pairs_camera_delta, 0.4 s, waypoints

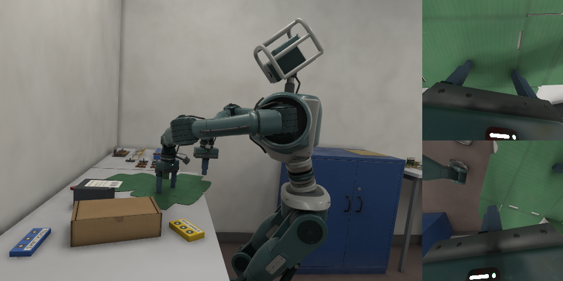R -33 153 1296, -9 99 13, -95 -5 -31, 0. L -194 206 1171, -8 99 13, -47 7 -88, 88. Base. Camera 379, 8 -99 -12

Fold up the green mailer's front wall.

R: position x=+38 y=+10 z=-35 rotation rx=-2.7 ry=+28.2 rz=+3.0 | L: position x=-1 y=+17 z=+2 rotation rx=+0.4 ry=+0.1 rz=-0.2 grip=-1 | base forward=+0 left=+0 turn_left=+0.0
